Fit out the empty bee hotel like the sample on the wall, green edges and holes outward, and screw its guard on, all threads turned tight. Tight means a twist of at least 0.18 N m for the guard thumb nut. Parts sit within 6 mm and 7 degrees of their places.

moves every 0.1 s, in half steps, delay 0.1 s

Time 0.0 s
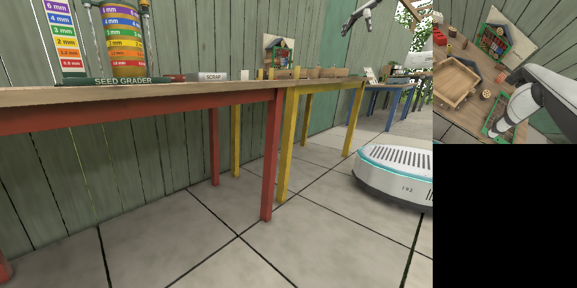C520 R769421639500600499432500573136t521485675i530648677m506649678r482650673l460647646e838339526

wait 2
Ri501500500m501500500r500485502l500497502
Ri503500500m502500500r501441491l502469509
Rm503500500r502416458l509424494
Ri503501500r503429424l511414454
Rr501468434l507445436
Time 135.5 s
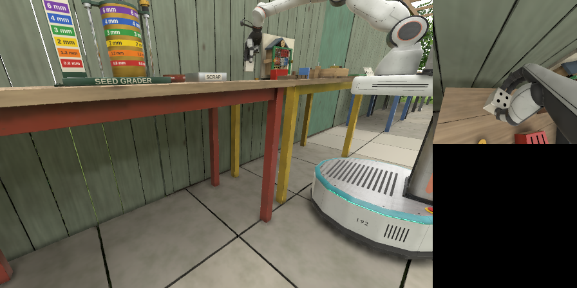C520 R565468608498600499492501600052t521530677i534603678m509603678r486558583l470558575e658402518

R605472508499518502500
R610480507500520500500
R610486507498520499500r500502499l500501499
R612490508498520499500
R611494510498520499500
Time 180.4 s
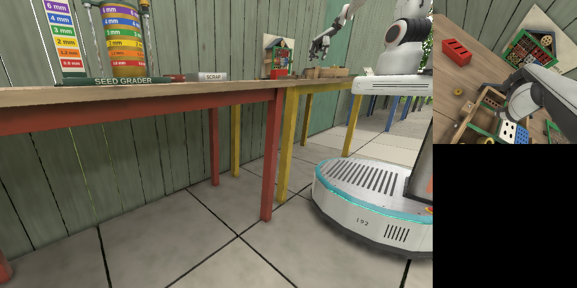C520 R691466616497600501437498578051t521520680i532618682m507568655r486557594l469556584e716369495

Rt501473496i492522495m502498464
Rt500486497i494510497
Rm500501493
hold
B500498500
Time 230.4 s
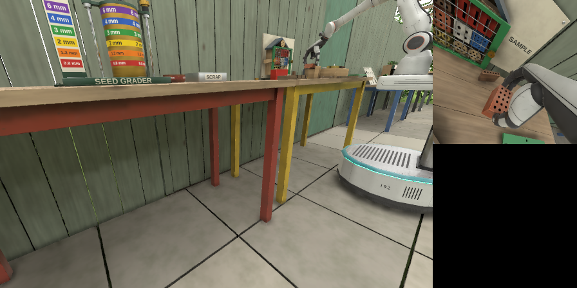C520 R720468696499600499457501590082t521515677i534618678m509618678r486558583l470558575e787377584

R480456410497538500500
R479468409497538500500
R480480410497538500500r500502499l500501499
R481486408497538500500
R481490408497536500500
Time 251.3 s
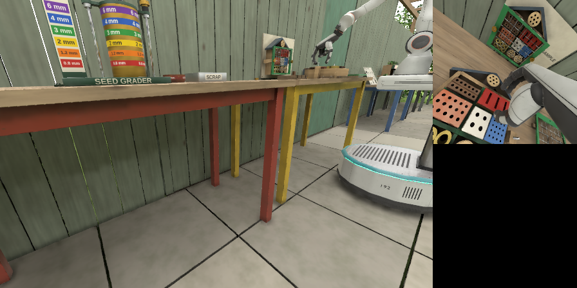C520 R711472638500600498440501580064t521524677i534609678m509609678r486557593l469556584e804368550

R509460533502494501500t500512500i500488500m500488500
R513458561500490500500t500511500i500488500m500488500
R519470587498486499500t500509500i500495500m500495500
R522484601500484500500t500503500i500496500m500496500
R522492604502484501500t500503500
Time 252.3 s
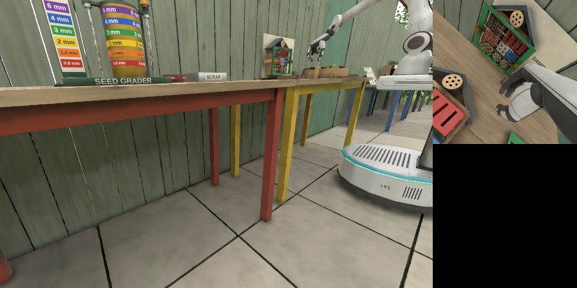C520 R717463678500600498424501565031t521540676i534592678m509593678r486557594l470555585e792372574

R470500598502488501500
R456498589502490501500
R447500585503490502500
R443506577503492502500
R445514571503494502500
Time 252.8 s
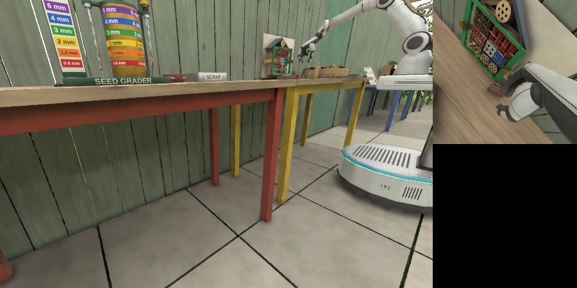C520 R707463705500600498417501555032t521539677i534593678m509593678r486557594l470555585e782388599

R450528560503494502500
R457544550503496502500
R472552532
R484550516
R492530504502500501500
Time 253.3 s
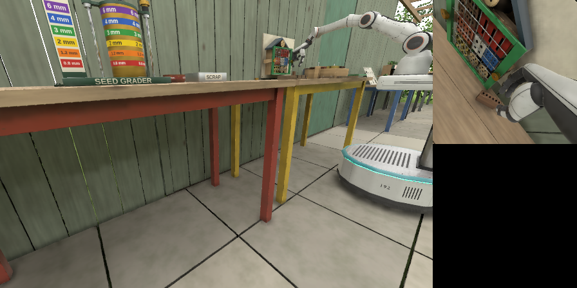C520 R695473720500600498414501551032t521539677i534593678m509594678r486557594l470555585e772409616

hold
hold
hold
hold
hold
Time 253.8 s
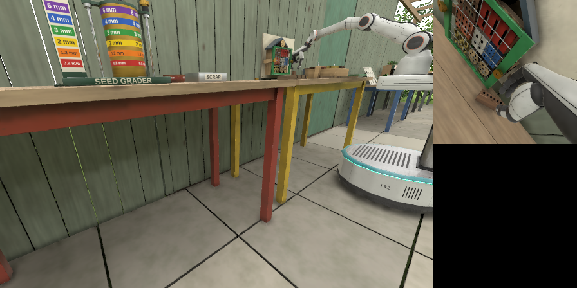C520 R694477721499600499414500551032t521539677i534593678m509594678r486557594l470555585e772411617

R500514497502500501500
R498530499
R498536499
R501528498
R501516498
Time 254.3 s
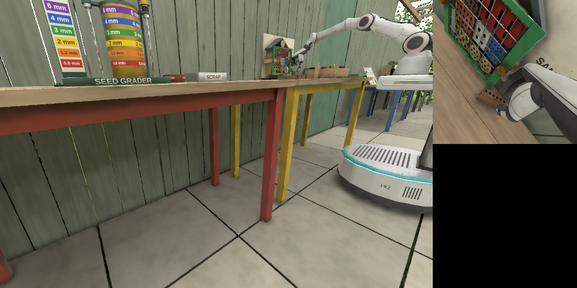C520 R694483721499600499414500551032t521539677i534593678m509594678r486557594l470555585e772411617

hold
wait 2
Rt500505500i500495500m500495500
hold
Rt500505500i500494500m500495500
Rt500504500i500494500m500495500
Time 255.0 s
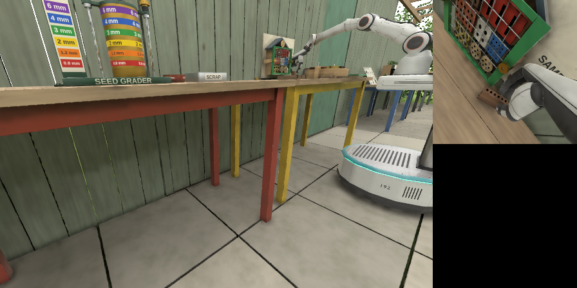C520 R694485721499600499414499551025t521543677i534589678m509590678r486557594l470555585e772411617

Rt500504500i500494500m500495500
Rt500504500i500494500m500495500
Rt500499500i500499500m500495500
Rt500506498i499496498m500498499r500500499
R501498498501498498500t501518495i498492497m500494497r500500496l501501497
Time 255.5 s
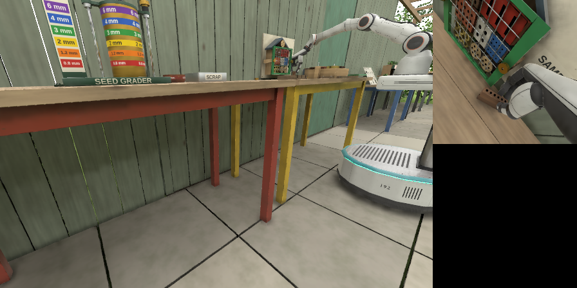C520 R694484721499600499414499551016t521545677i534583679m509584678r486557594l470555585e772411617

Rt503529490i497487495m499490494l501501496
R502484497500500500500t503531489i497485495m499488494r500500496
R503458495m499487494r500500496l501501496
R508430489i497484494r500500496
R517414476500502500500r500500496l501501497
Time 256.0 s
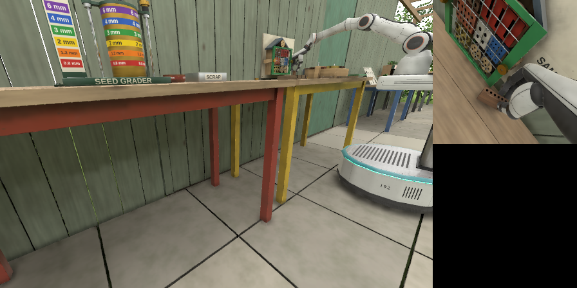C520 R694481721499600499414500551013t521548676i533582678m509583677r486557589l470556580e772410617

R532416459500504500500r500501496l500501497
R546434442500506500500
R556458427499508502500r500501496l500501497
R558478418497508500500
R550492408496508499500r499501497l500501497
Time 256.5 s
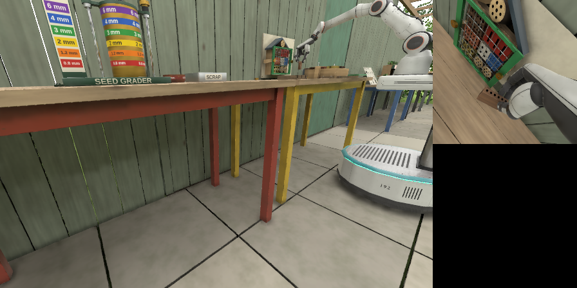C520 R703463709498600500416498555013t521548676i533582678m509583677r486558584l470558575e780391602

R532496400497510498500
R512498396497510498500m499487494r499502498l500501498
R496498392496512499500
R485498396497512500500
R476500395497512500500r500502499
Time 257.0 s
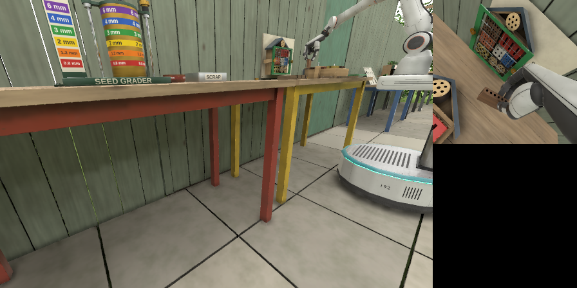C520 R710462682497600499422499563013t521548676i533582678m509583677r486560580l469559572e789374578

R472498394496512499500
R468498399496512499500
R466496400497510500500
R464498401497510500500
R460498403497512500500
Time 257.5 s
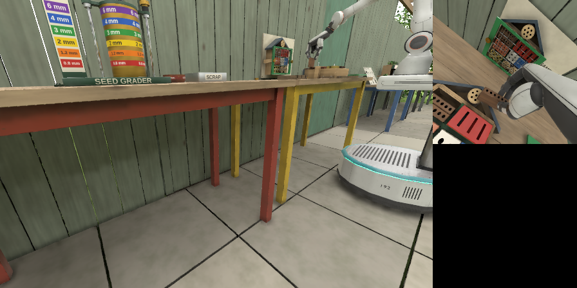C520 R702462655497600498430499572013t521548676i533582678m509583677r486561579l469559572e795369560

R458498404497512500500
R461496413496510502500
R470498432496508502500
R479500453497506500500
R491500479
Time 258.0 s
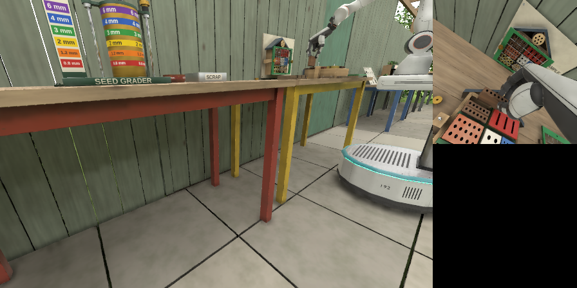C520 R692462631496600497438500578013t521548676i533582678m509583677r486561579l469559572e800368552

hold
R502498501499500502500
hold
hold
R502502504497504500500
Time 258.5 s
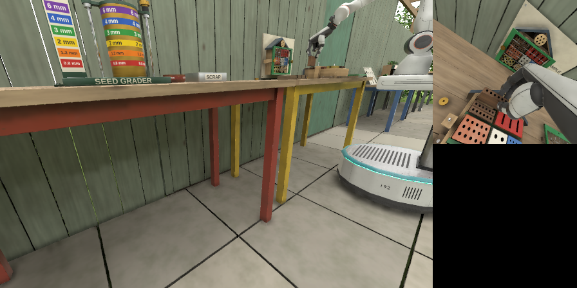C520 R690462628495600497439500579013t521548676i533582678m509583677r486561579l469559572e800368552

R501506506496506502500
R501512506
R502516501
R506518495
R509516491
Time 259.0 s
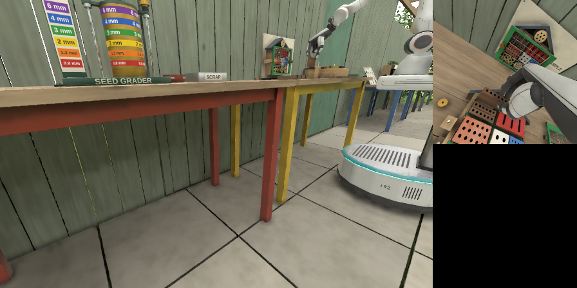C520 R690465629495600495441501581013t521548676i533582678m509583677r486561579l469559572e798368553

R507514493
R504512498
R504508501
R506504502
R503502500501500498500
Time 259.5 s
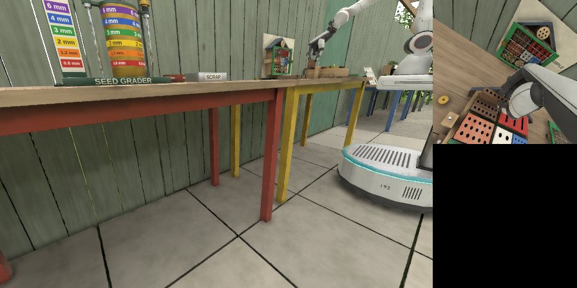C520 R691469628494600495441501581013t521548676i533582678m509583677r486561579l469559572e798368553

R500502497503500495500
R498504496505500493500
R498506496505500493500
hold
R501500498
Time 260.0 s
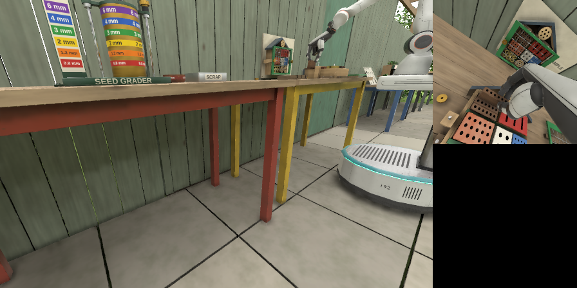C520 R691470628498600498441501581013t521548676i533582678m509583677r486561579l469559572e797368554

hold
hold
R500518500
R497536500
R497536500
R500524500
